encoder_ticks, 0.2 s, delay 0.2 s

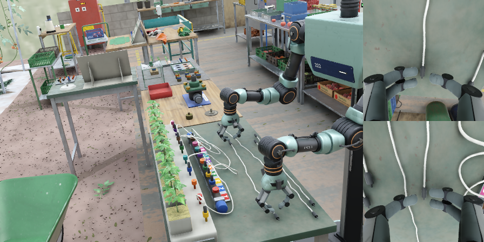R joints 1 18 106 14 -107 10, 417 -337 32, -1 -8 -100, 99 -11 0, 20, tips 0 -19 129, 12 18 130, -12 18 130. L joints 23 -5 78 -10 -101 -9, 543 218 30, 1 8 -100, -99 16 0, 20, tips 0 19 129, 12 -18 131, -12 -18 130. Torso joints 813. Base. Camera 1129 1082 843, -29 -87 -40, -92 36 -12
2059,2249,3251,2202,835,2163,20,0,-19,129,12,18,130,-12,18,130,2310,1987,2941,1936,902,1946,20,0,19,129,12,-18,131,-12,-18,130,813,0,0,2048

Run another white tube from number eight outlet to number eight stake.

2064,2239,3204,2190,871,2190,20,0,-19,129,12,18,130,-12,19,130,2312,1988,2901,1933,943,1938,20,0,20,129,12,-18,131,-12,-19,131,813,0,0,2048
